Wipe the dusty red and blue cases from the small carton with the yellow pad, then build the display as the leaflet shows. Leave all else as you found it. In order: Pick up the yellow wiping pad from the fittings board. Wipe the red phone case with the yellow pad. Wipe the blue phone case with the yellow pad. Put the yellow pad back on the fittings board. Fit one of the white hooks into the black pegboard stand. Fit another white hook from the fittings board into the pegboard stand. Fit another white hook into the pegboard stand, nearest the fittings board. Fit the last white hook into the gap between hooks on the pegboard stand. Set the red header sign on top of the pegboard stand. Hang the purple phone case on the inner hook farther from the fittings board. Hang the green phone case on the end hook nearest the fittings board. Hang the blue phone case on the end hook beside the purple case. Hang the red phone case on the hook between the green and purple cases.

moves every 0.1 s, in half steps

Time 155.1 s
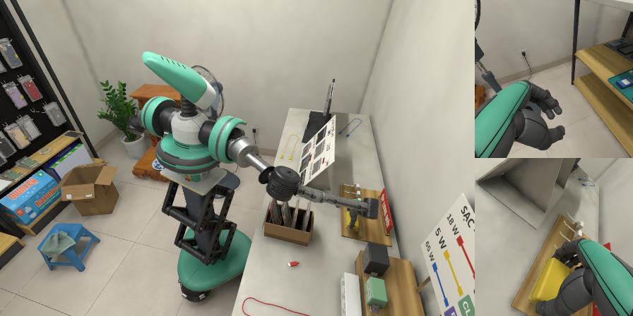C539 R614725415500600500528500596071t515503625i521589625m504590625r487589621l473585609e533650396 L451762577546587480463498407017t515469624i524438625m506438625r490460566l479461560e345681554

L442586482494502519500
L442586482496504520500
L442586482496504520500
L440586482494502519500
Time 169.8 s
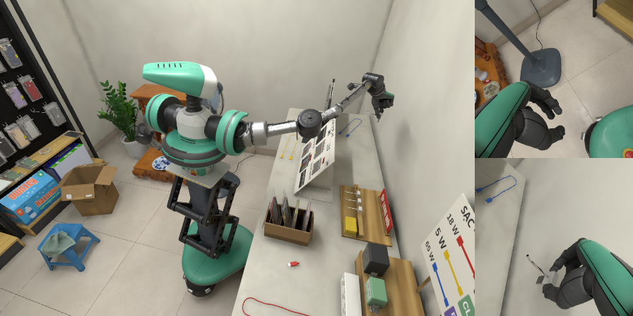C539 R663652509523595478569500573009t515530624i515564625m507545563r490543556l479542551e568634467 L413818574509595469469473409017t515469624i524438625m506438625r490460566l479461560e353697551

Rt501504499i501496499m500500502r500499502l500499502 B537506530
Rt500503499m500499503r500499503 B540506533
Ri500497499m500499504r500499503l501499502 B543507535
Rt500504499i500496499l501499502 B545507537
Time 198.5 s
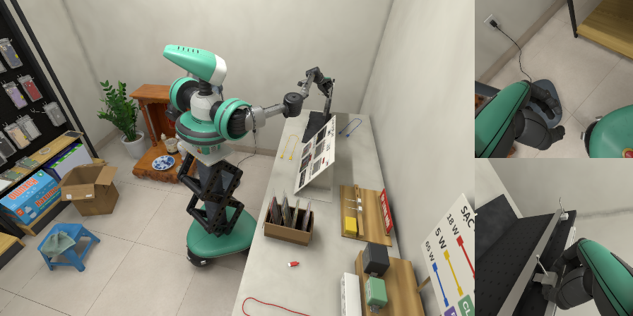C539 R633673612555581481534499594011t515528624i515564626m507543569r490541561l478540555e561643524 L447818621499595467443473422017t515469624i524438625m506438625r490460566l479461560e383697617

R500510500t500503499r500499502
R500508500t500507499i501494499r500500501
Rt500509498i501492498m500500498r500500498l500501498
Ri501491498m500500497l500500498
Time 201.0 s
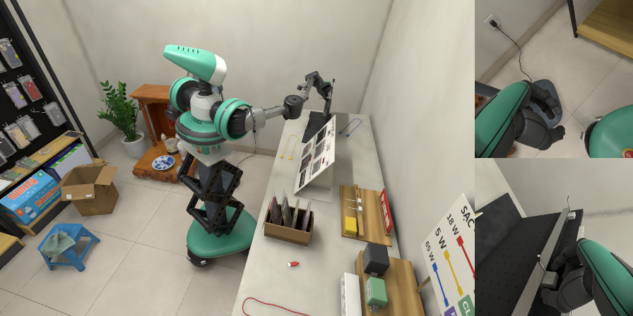C539 R633678612555581481534499594020t514523624i515572626m507543571r490541563l479540558e562646523 L447818621499595467443473422017t515469624i524438625m506438625r490460566l479461560e383697617

R491484503m499500503
R473458508r500500502
R454438507
R440430497502500502500e508468475
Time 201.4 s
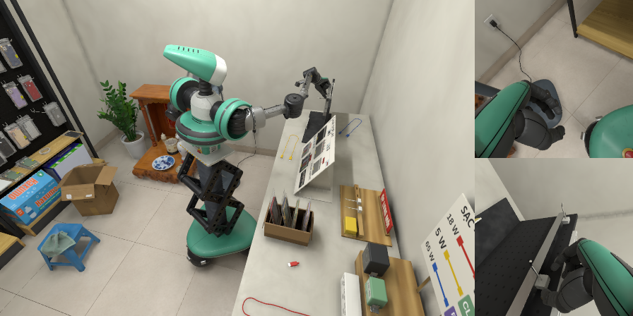C539 R628671613555581481534499594020t514522624i515571625m506543574r490541566l478540559e562643522 L447818621499595467443473422017t515469624i524438625m506438625r490460566l479461560e383697617

R448440466
R469462425500498502500
R489486397
R501496387
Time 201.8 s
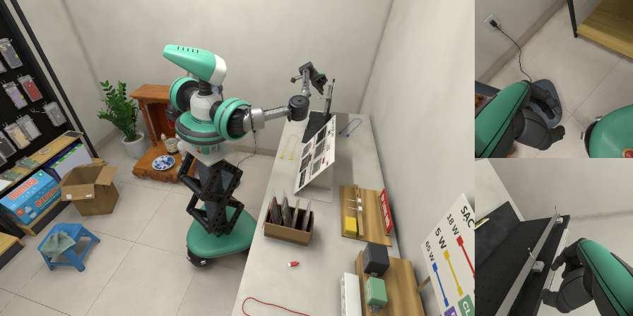C539 R621663603555582482533498594020t514522624i515571625m506543574r490541566l478540559e566640506 L447818621500594467443473422017t515469624i524438625m506438625r490460566l479461560e383697617

R505500387499500504500
R505502389
R505502389e491502398
R505502387499500504500
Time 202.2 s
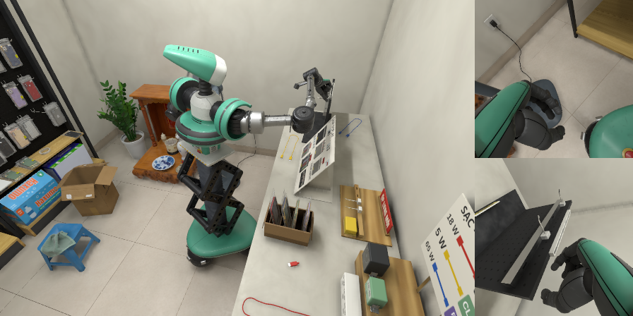C539 R621663577554582483533498594020t514522624i515571625m506543574r490541566l478540559e566642484 L447818621499594467443473422017t515469624i524438625m506438625r490460566l479461560e383697617

R505500387
R505500387
R505500389500498502500
R506500390
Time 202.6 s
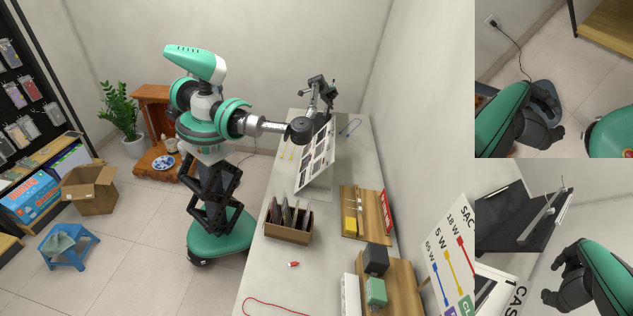C539 R622662554553583484532498595020t514522624i515571625m506543574r490541566l478540559e560644464 L447818621500595467443473422017t515469624i524438625m506438625r490460566l479461560e383697617

R505502389
R505500389500500502500
R505500389499500504500
R504500391
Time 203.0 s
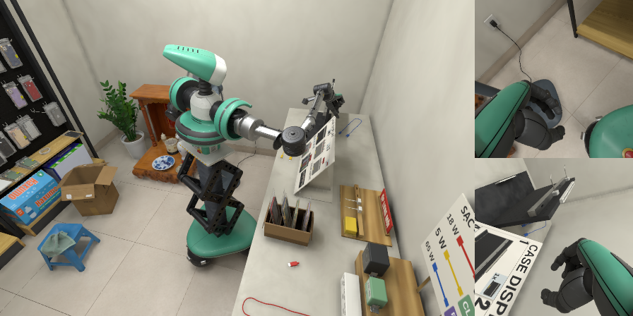C539 R623663531553584484531498595020t514522624i515571625m506543574r490541566l478540559e549644447 L447818621500595467443473422017t515469624i524438625m506438625r490460566l479461560e383697617

R504500391
R504498391500498502500e443510447
R505498389
R504500391
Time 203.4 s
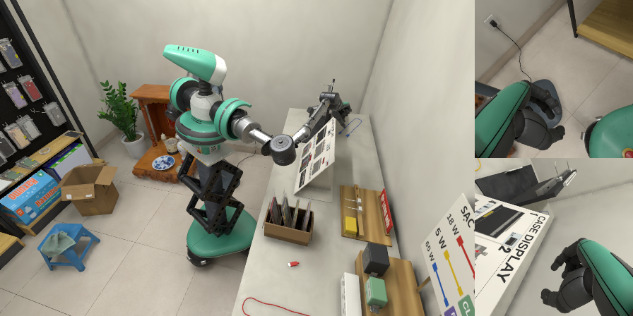C539 R623663508552584485530498595020t514522624i515571625m506543574r490541566l478540559e536646436 L447818621499595467443473422017t515469624i524438625m506438625r490460566l479461560e383697617

R504500391498500502500
R504500391499500504500
R504500391
R504500391500500502500e466514483
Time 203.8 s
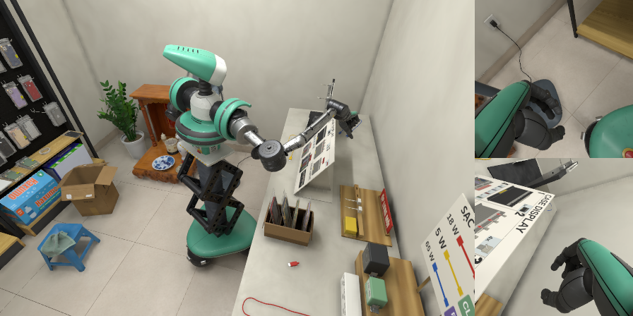C539 R624663485551585485530499595020t514522624i515571625m506543574r490541566l478540559e526647430 L447818621499595467443473422017t515469624i524438625m506438625r490460566l479461560e383697617

R505500389
R505500389500498502500
R504508393
R505518398
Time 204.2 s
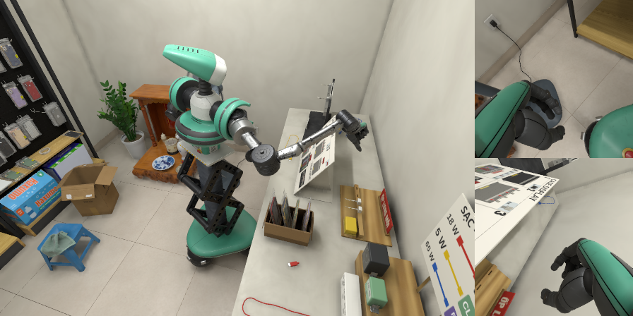C539 R625663462551585486529499596020t514522624i515571625m506543574r490541566l478540559e520649427 L447818621499595467443473422017t515469624i524438625m506438625r490460566l479461560e383697617

R510542408500500502500
R515568427
R517588452500498502500
R518600474
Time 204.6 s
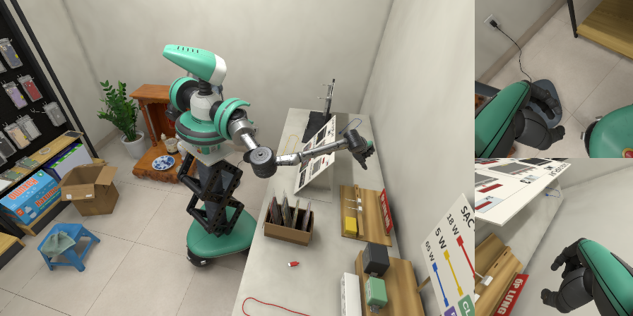C539 R627676447550586486528499596020t514522624i515571625m506543574r490541566l478540559e519652427 L447818621500595467443473422017t515469624i524438625m506438625r490460566l479461560e383697617

R518606491498500502500e507520505
R517606496498500502500e513520506
R517606496e515520508
R517606494500498500500e519520511
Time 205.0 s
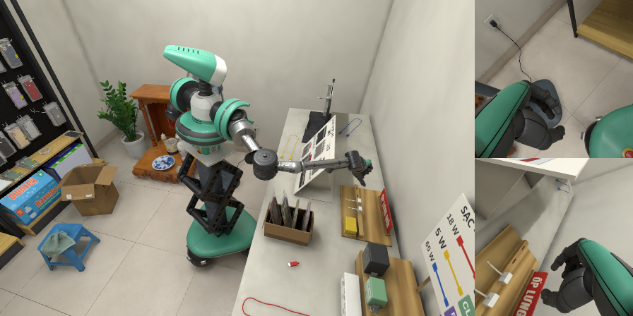C539 R631699445548586486528500596020t514522624i515571625m506543574r490541566l478540559e521656428 L447818621499595467443473422017t515469624i524438625m506438625r490460566l479461560e383697617

R517604494502498500500e526520514
R515608494
R513582496
R506538499
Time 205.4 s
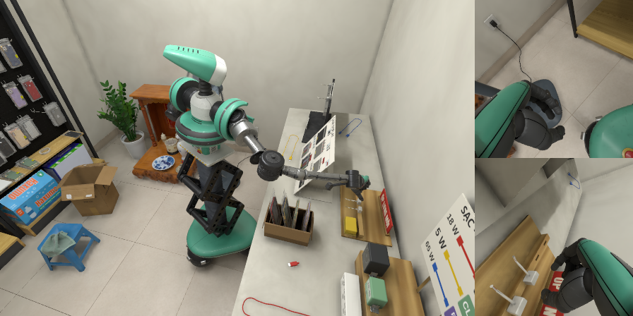C539 R634720444548587487527499596020t514522624i515571625m506543574r490541566l478540559e526660431 L447818621499595467443473422017t515469624i524438625m506438625r490460566l479461560e383697617

hold
hold
hold
R500500500
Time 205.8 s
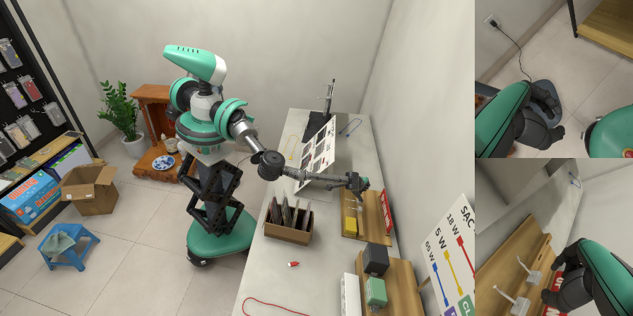C539 R634721444549586487527499596020t514522624i515571625m506543574r490541566l478540559e527660431 L447818621500595467443473422017t515469624i524438625m506438625r490460566l479461560e383697617

hold
R500502500
hold
hold
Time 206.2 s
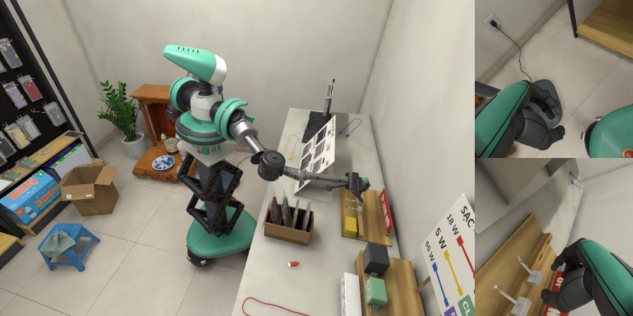C539 R634721444548587487527499596020t514522624i515571625m506543574r490541566l478540559e527660431 L447818621499595467443473422017t515469624i524438625m506438625r490460566l479461560e383697617

hold
R500516502500500502500
R500532502
R500540500498500500500
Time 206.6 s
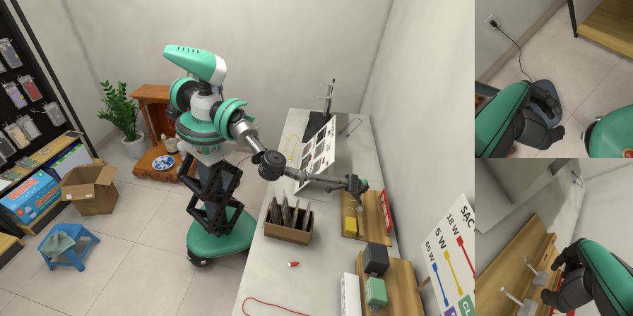C539 R634725444548587487527500596020t514522624i515571625m506543574r490541566l478540559e528661432 L447818621500595467443473422017t515469624i524438625m506438625r490460566l479461560e383697617

R498536500
R498522500
hold
hold
Rt501503500i500499500
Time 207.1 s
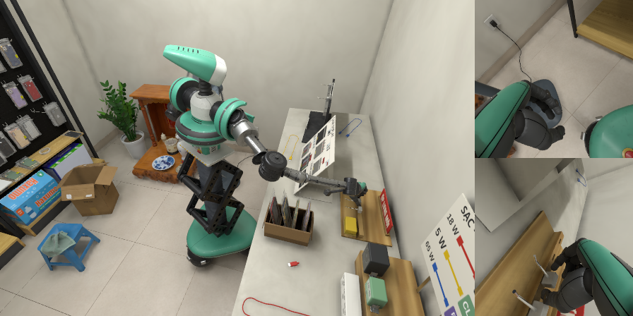C539 R634730444548587486527500596020t514522624i515571625m506543574r490541566l478540559e528662432 L447818621499595467443473422017t515469624i524438625m506438625r490460566l479461560e383697617

Rt501505500i500496500
hold
Rt500504500
Rt500504500i500496500
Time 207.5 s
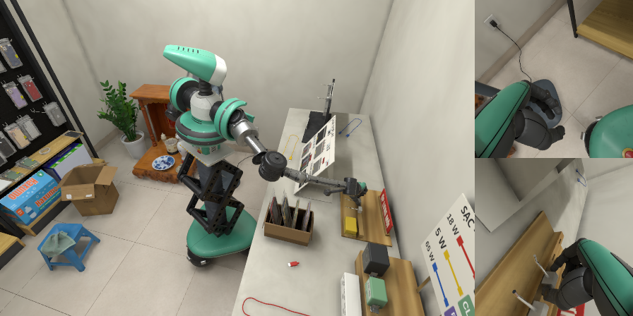C539 R634730444548587486527500596013t515528624i516568625m506543574r490541566l478540559e528662432 L447818621499595467443473422017t515469624i524438625m506438625r490460566l479461560e383697617

hold
Ri500496500
Rt500505499i500496499r500500499
Rt501513496i501489496m500500497r500500497l501500498
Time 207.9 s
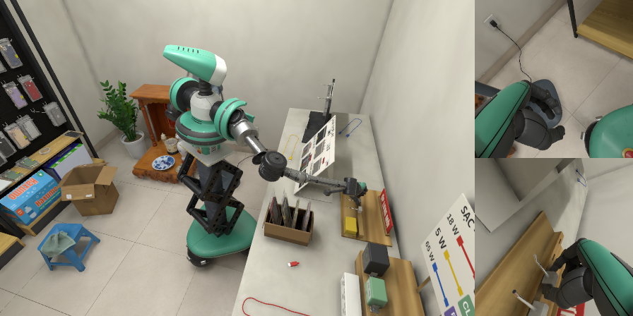C539 R634730444548587486527500596010t515529624i516565625m506543574r490541566l478540559e528662432 L447818621499595467443473422017t515469624i524438625m506438625r490460566l479461560e383697617

Rt501517494i502485495
Rt501515495i502487496m501500497r500500497l501500497
Rt501516495i502485496m500500497r500500497
Ri502484495m500500497r500500497l500500498
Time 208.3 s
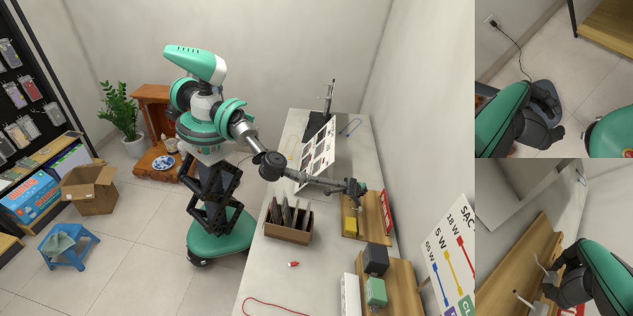C539 R634730444548587486528500596008t515531624i515565625m506543569r490541562l479540556e528662432 L447818621499595467443473422017t515469624i524438625m506438625r490460566l479461560e383697617

Rt502517495m500500497r500500497l500500498
Rt502516495i503485495m500500497r500500497l500500498
Rt501514496i502487496m500500497l500501498
Ri502488496m500500497r500501497l500501498
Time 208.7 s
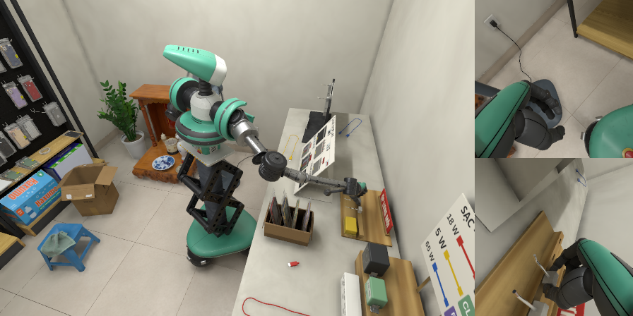C539 R634730444548587486527500596008t515531624i516564625m506543566r490540559l479540554e528662432 L447818621499595467443473422017t515469624i524438625m506438625r490460566l479461560e383697617

Rt501513496l500501498
Rm500501498l500501498
Rr499501499
Rt502514496i502487496m500501499l500501499
Rt502515496i502486496r499502499
hold
R498476502
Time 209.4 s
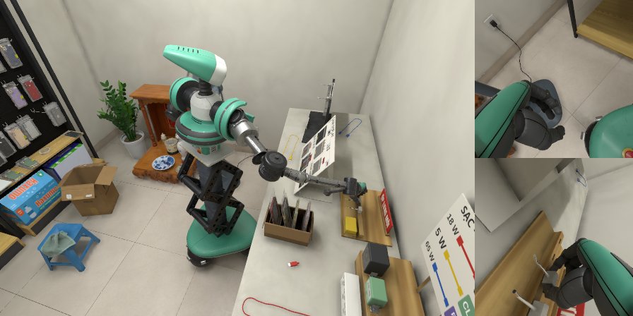C539 R634730444548587486528500596009t515531624i516565625m506545563r490543556l478542551e528662432 L447818621499595467443473422017t515469624i524438625m506438625r490460566l479461560e383697617

R500436502
R500404502t502514496i501487496
R500390500t502512496i501488496
R500388500i501489497
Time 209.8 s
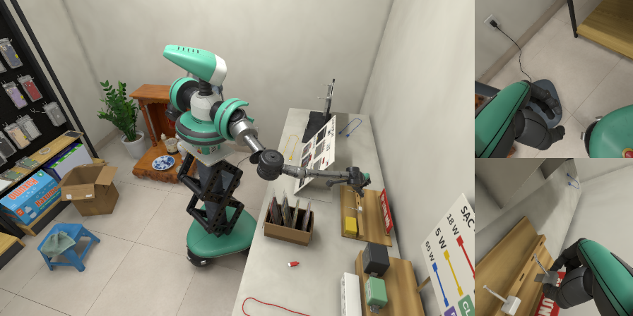C539 R634715444548586486527500596008t515531624i515565625m506545563r490543556l478542551e525657430 L447818621499595467443473422017t515469624i524438625m506438625r490460566l479461560e383697617

R502388500500502502500t501511497
R502388500
R502386500500502500500t501512497i502488497
R502386502
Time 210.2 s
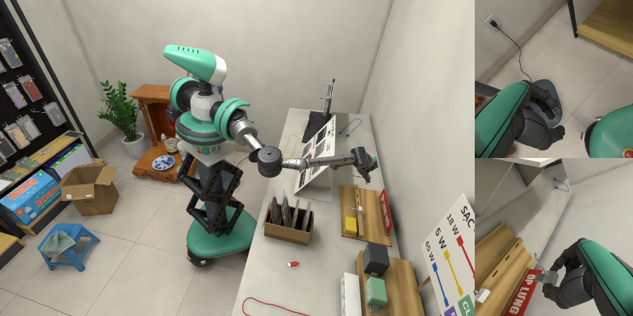C539 R634692444548587485528501596009t516531624i515565625m506545563r490543556l478542551e525653429 L447818621499595467443473422017t515469624i524438625m506438625r490460566l479461560e383697617

R502386502
R500390510t500511497i501489497
R498394526500502500500t500510497i501490497e526486512
R496410552t500509498i501491498e523492511
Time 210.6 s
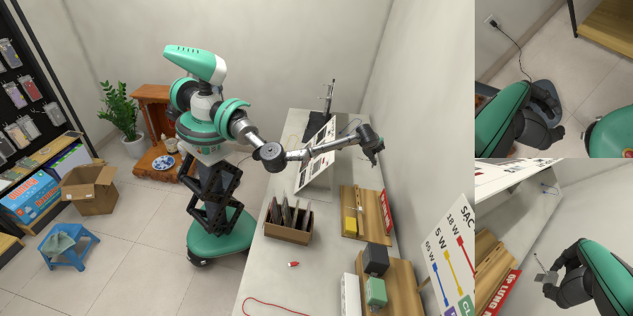C539 R634666446548587485529500596009t515531624i515565625m506545563r490543556l478542551e529649431 L447818621499595467443473422017t515469624i524438625m506438625r490460566l479461560e383697617

R494434580t501508498e515494510
R491462600500502500500i502492498
R490486610t500507498
R489496614i501493498
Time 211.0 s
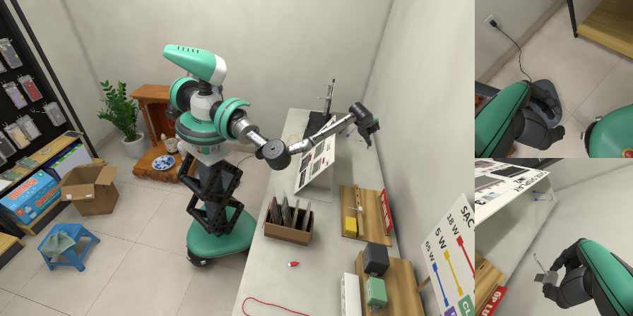C539 R632656466547587484530501595009t515531624i516565625m506545563r490543556l478542551e532647433 L447818621500595467443473422017t515469624i524438625m506438625r490460566l479461560e383697617

R489500614t500506498
R489500612t501508498
R487500613500500498500t501509498i501492498
R487500613500502498500t501510497i501490497
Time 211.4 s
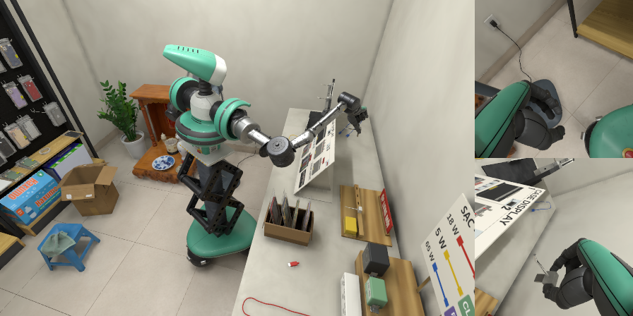C539 R630656489548587484530501595009t515530624i515565625m506545563r490543556l478542551e536646436 L447818621499595467443473422017t515469624i524438625m506438625r490460566l479461560e383697617

R487500613t501510497
R489500614t501511497i502489497
R489500612
R489500612
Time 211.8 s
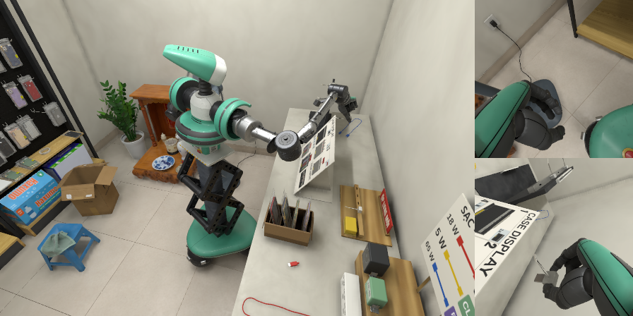C539 R628656513548586484531501595009t515531624i516565625m506545563r490543556l478542551e545644443 L447818621499595467443473422017t515469624i524438625m506438625r490460566l479461560e383697617

R487500613t501512497i501489497
R487500613500502500500i501488497
R489498612
R489498612e544490569
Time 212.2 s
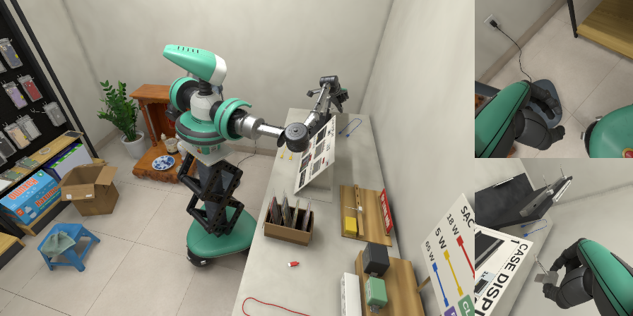C539 R625656537547587483532501595009t515531624i515565625m506545563r490543556l478542551e555643456 L447818621499595467443473422017t515469624i524438625m506438625r490460566l479461560e383697617

R487500613t501510497i502490497e540486573
R487498613502500498500t501509498i501491498e537486578
R487502611t501508498i501492498e532490584
R489500612500502498500e527488589
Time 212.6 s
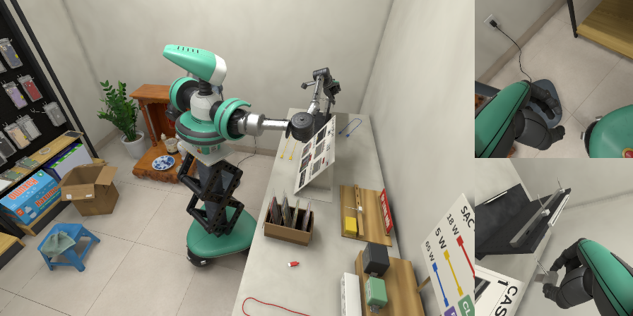C539 R623657561547587483532501595009t515531624i515565625m506545563r490543556l478542551e563641473 L447818621499595467443473422017t515469624i524438625m506438625r490460566l479461560e383697617

R489498614t501507498i501493498
R488512609t500506498r500500501
R487530599t500506499m500500501l501499501
R497550570t500507498
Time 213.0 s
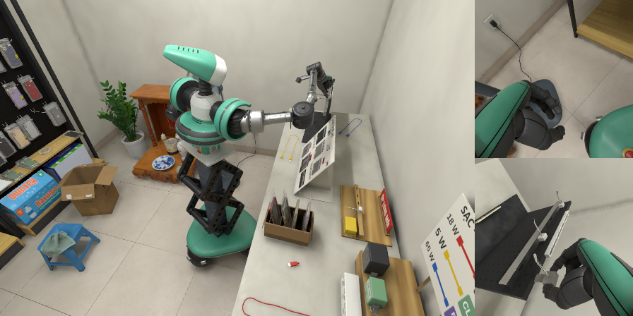C539 R621659583547586482533501594010t515530624i515565625m506545563r490543556l478542551e567639492 L447818621499595467443473422017t515469624i524438625m506438625r490460566l479461560e383697617

R516566527t501510498i501491498
R523562497
R513538492m500501499r500500499l500501499
R503512496t501508498
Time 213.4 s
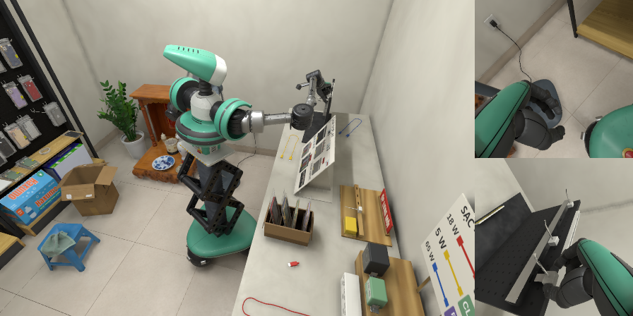C539 R624670587547586482533501594009t515531624i515565625m506545563r490543557l478541552e567643494 L447818621499595467443473422017t515469624i524438625m506438625r490460566l479461560e383697617

R498502500t500506498i501493498
Rt500505499i501494499m500500501l500500501
Rt500504499i501495499m500499502r500499501l501499502
R500500498500502500500t500505499m500499503r500499502
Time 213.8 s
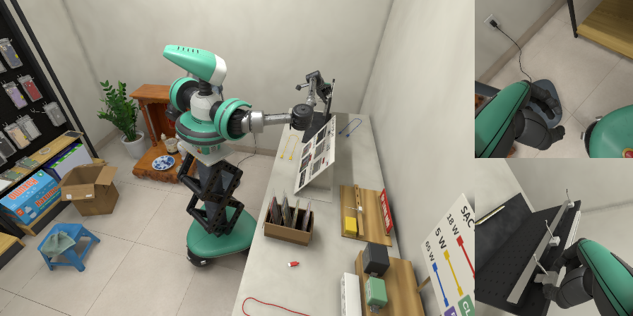C539 R623671587548586483533501594010t515530624i515565625m506545563r490543556l478542552e567643494 L447818621500595467443473422017t515469624i524438625m506438625r490460566l479461560e383697617

hold
R500498500t501504499m500500502r500500502l500499501
R500500498504500503500i501496499
R503502494507500505500m500500502l500500501
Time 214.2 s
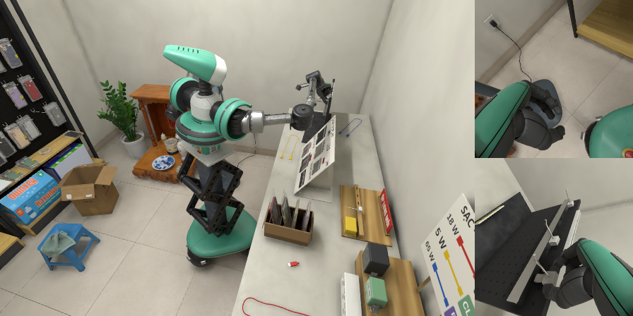C539 R624671587547587483534500594010t515530624i515565625m507544566r490542559l478540553e567644494 L447818621499595467443473422017t515469624i524438625m506438625r490460566l479461560e383697617

R503506492509502505500t500504499i500495499
R503508494t500506498i500494498
R500510498t500507498i500493498m500500499r500500499
R500510502i501493498m500500498l501500499
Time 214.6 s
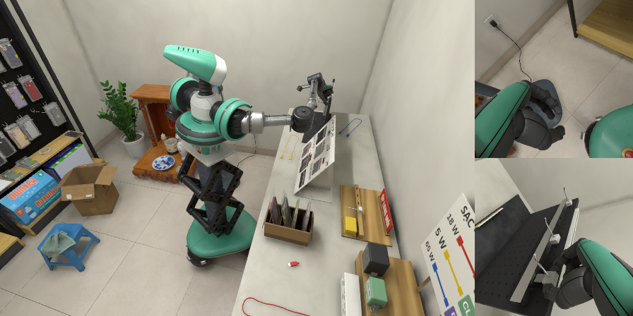C539 R624673586545588486535497594009t515530624i515565625m507544567r490542559l478541554e567645492 L447818621499595467443473422017t515469624i524438625m506438625r490460566l479461560e383697617

R500508502t501510498i502490498r500500498
R500504500t501511497i502489497m500501498r500501498l500501498
Rm500501498
Ri501490497
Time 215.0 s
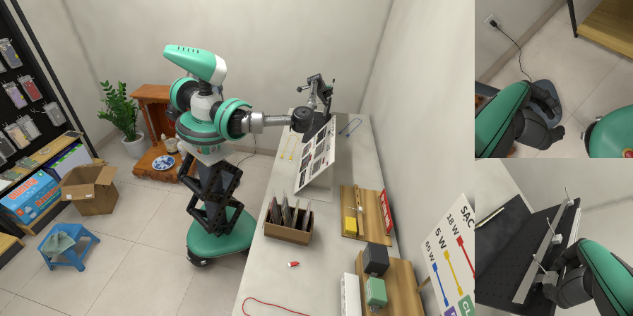C539 R624674586545588486535497594009t515531624i516565625m507545564r490543557l478542552e567645492 L447818621499595467443473422017t515469624i524438625m506438625r490460566l479461560e383697617

Rt501509498m500500499r500500499l500500499
R500504500i501491498m500500499
R500512500t501508498
R500520500i501492498
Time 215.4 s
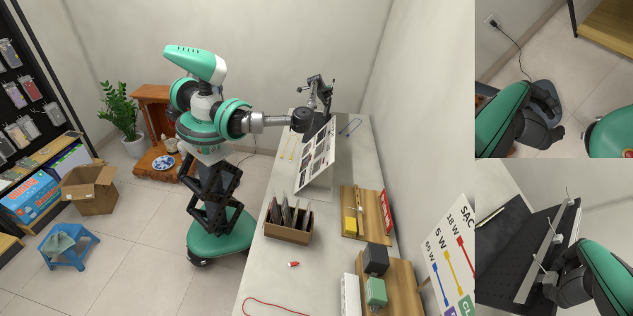C539 R624674586545588486535497594009t515530624i515565625m507545563r490543556l478542551e567646491 L447818621499595467443473422017t515469624i524438625m506438625r490460566l479461560e383697617

R500522500t500507498i501493498
R500516500t500506498i501494498m500500501l501500501
Rt500506499r500500501
Rt501507499m500499502
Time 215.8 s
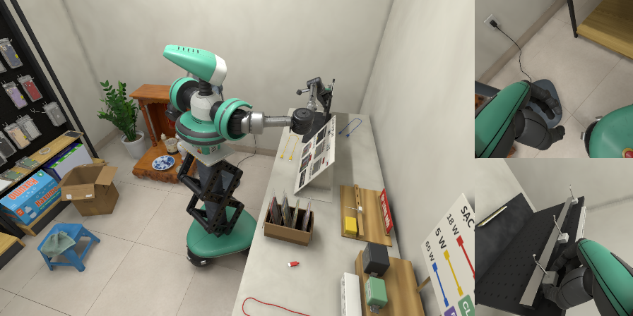C539 R624678586545588486535497594010t515530624i515565625m507545563r490543556l478542551e567647491 L447818621499595467443473422017t515469624i524438625m506438625r490460566l479461560e383697617

R500500500t501511498i501490498m500500501
Rt501512497i501489497
Rt501505499i501494499m500500499
Rt500499500i501500500
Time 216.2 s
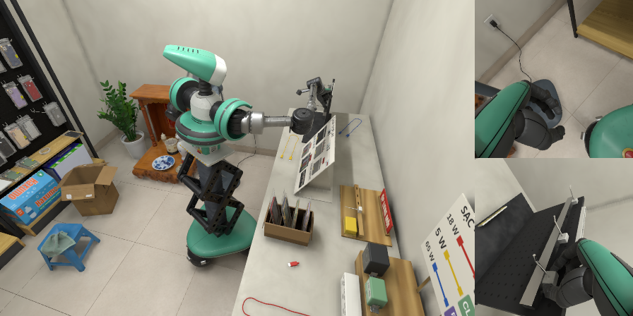C539 R624678586545588486535497594009t515531625i515565625m507545564r490543557l479542552e567647491 L447818621500595467443473422017t515469624i524438625m506438625r490460566l479461560e383697617

R500500500t500498500i500501500
Rt500498500i500502500
Rt500498500i500502500
Rt500497500i500503500
Rt500494500i500504500m500499504r500500502l500499501
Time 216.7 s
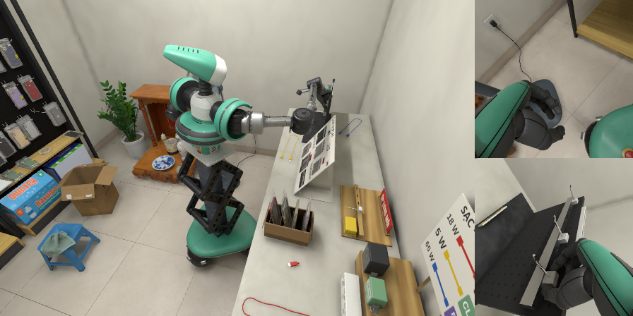C539 R624678586545588486535497594014t515527625i515568625m507544564r490543557l479542552e567647491 L447818621499595467443473422017t515469624i524438625m506438625r490460566l479461560e383697617

Ri500502500m500499507l500500503
Ri500501500m500499507r500497504l500499504
Rm500500506r500498504l500499502
R492484501l501498504
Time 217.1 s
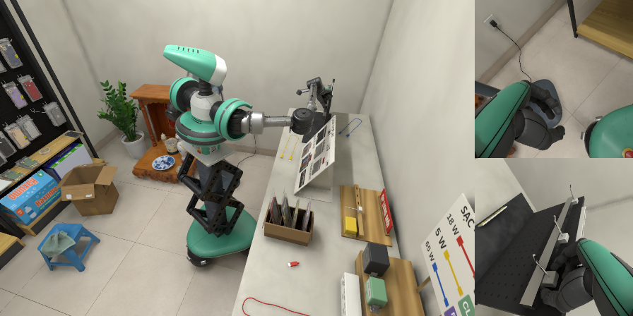C539 R624678586545588486535497594019t515522625i515571625m507543571r490540561l478540555e567647491 L447818621499595467443473422017t515469624i524438625m506438625r490460566l479461560e383697617

R477456503r500500502e499478496
R470432487m499500501r500500502
R473418462500498500500r500500502l500500502
R481414440m500500501r500500502
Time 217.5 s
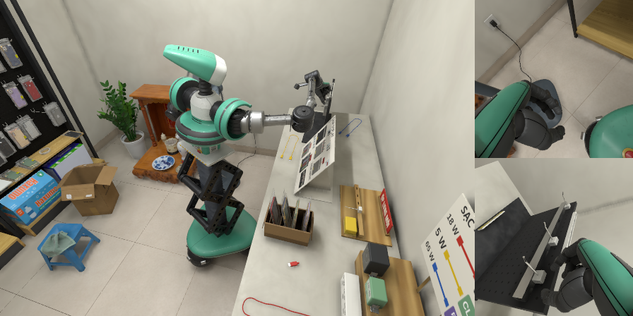C539 R620669584545588486534497594020t515522625i515571625m506543573r490540564l479539558e567642488 L447818621499594467443473422017t515469624i524438625m506438625r490460566l479461560e383697617

R484412435r500500502
R486414433498500500500
R486416433
R485424427
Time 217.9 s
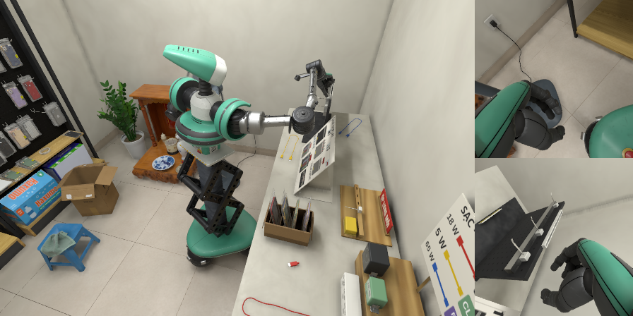C539 R616648569546588487534497594020t515522625i515571625m506543574r490540566l479539560e565638478 L447818621499595467443473422017t515469624i524438625m506438625r490460566l479461560e383697617

R487436415498498500500
R494456404
R500482395
R504506393498500502500
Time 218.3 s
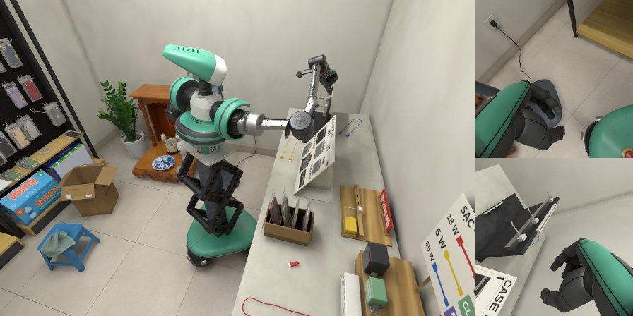C539 R614639550546588487532497595020t515522625i515571625m506543574r490540566l479539560e560638465 L447818621500594467443473422017t515469624i524438625m506438625r490460566l479461560e383697617

R506522394
R508528396498498502500
R507530398
R507532398
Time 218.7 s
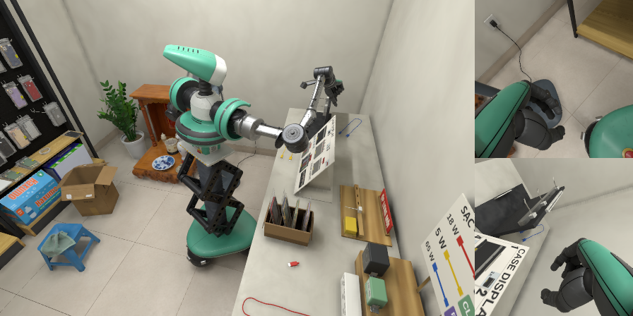C539 R615644528546588486531498595020t515522625i515571625m506543574r490540566l479539560e550642449 L447818621500595467443473422017t515469624i524438625m506438625r490460566l479461560e383697617

R508532396500500500500
R508532396e440520440
R508532396498498500500
R507532398
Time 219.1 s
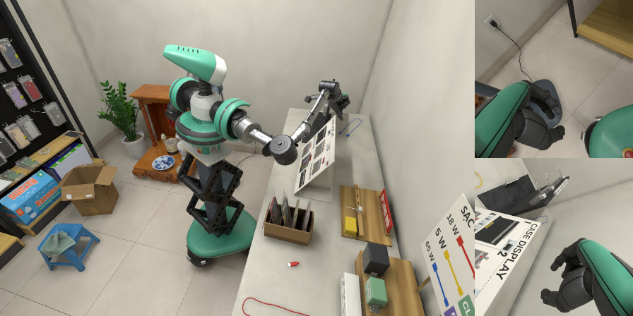C539 R617651506547587487531498595020t515522625i515571625m506543574r490540566l479539560e537646436 L447818621500595467443473422017t515469624i524438625m506438625r490460566l479461560e383697617

R507532398
R508530396
R508532396
R509538398498498500500e459520480
